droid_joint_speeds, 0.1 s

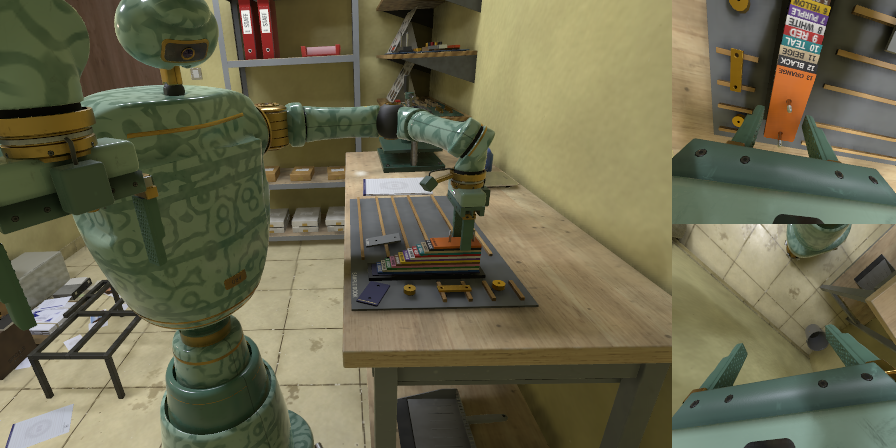R joints 135 67 -101 113 164 -135 99, 386 -334 283, 0 0 -100, 0 100 0, 110. L joints 95 49 -89 87 124 -109 105, 535 309 91, -1 0 -100, -54 84 1, 54. Torso joints 334. Base. Camera 753 -461 463, -53 75 -40, 82 56 -5

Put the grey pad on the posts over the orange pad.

[0.00, 0.00, 0.00, 0.00, 0.00, 0.00, 0.00, 0.00, 0.15, 0.02, -0.01, 0.04, 0.16, -0.14, 0.08, 0.46, 0.000, 0.000, 0.000, 0.00]
